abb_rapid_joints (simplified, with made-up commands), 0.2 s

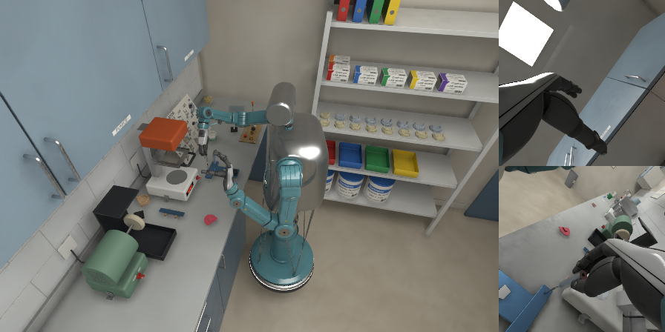R joints 59 32 -35 96 82 -92 -32, 479 -140 1098, 0 0 -100, 18 98 0, 9, tips 15 35 124, 24 58 126, 7 60 125. L joints 0 6 0 138 0 25 0, 384 217 1345, 85 -6 52, 53 9 -84, 96, tips 15 12 123, 21 -106 124, 4 -106 125. Torso joints 387. Base. Camera 187 1136 2183, 2 -73 -68, -100 -2 -1
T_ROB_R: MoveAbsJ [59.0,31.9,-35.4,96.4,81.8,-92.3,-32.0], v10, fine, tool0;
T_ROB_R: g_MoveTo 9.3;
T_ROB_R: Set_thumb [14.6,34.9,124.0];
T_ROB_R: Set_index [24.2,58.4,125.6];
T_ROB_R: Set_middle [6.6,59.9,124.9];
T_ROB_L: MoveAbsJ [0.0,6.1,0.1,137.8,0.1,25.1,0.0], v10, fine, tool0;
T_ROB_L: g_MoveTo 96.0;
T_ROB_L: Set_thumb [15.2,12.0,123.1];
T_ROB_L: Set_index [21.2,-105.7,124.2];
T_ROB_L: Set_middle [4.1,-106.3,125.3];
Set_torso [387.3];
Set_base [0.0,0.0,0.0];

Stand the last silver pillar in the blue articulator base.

T_ROB_R: MoveAbsJ [56.1,32.8,-34.3,97.5,82.1,-89.9,-33.5], v60, fine, tool0;
T_ROB_R: g_MoveTo 0.0;
T_ROB_R: Set_thumb [16.6,47.9,120.0];
T_ROB_R: Set_index [22.3,50.7,122.7];
T_ROB_R: Set_middle [5.6,53.9,121.9];
Set_base [-0.1,0.1,0.0];
